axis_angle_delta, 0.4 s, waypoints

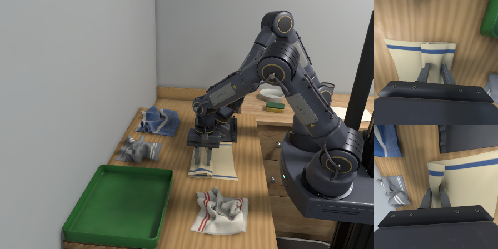R 489 -49 35, 46 -1 -89, -89 0 -46, 20. L 476 74 31, 0 0 -100, 100 -1 0, 32. Base. Camera 418 1105 706, 10 -88 -46, -99 -13 2

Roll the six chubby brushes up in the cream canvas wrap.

right position: 0.1 0.0 0.3; rotation: 0.01 1.00 -0.05 8.3; gripper: 4.2
left position: -0.1 0.0 -0.1; rotation: 0.46 0.87 0.15 0.3; gripper: 3.2
base: 0.0 0.0 0.0
